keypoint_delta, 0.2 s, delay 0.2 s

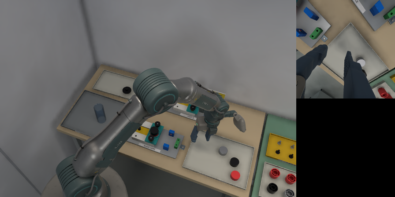R 242 1166 665, -2 100 0, 99 2 14, 51. Base. Camera 1261, -2 79 61, 100 2 0

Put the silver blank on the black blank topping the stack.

R600524475502502500502500500 B500500500
